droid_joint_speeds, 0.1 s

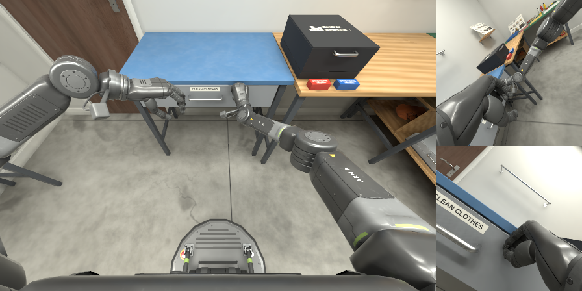R joints 73 9 -92 38 -57 -35 139, 809 -81 105, 81 11 -57, 57 8 82, 0, tips 15 38 123, 21 49 124, 5 44 122, -12 48 120, -27 53 109. L joints 77 60 -57 115 99 -53 -15, 479 136 274, 13 -28 -95, -42 85 -31, 31, tips 15 -24 124, 21 -69 125, 4 -70 125, -12 -71 121, -28 -72 109. Torso joints 187. Base. Head 0 48. Camera 147 1 598, 54 0 -84, 0 -100 0

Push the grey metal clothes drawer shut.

[0.01, -0.08, -0.02, -0.18, -0.10, 0.05, 0.15, 1.00, 0.000, 0.000, 0.000, 0.000, 0.000, 0.000, 0.000, 0.000, 0.000, 0.000, 0.000, 0.000, 0.000, 0.000, 0.000, 0.00, -0.01, 0.00, -0.01, 0.00, 0.00, -0.01, 0.67, 0.000, 0.000, 0.000, 0.000, 0.000, 0.000, 0.000, 0.000, 0.000, 0.000, 0.000, 0.000, 0.000, 0.000, 0.000, 0.000, 0.000, 0.000, 0.00, 0.00, 0.00]
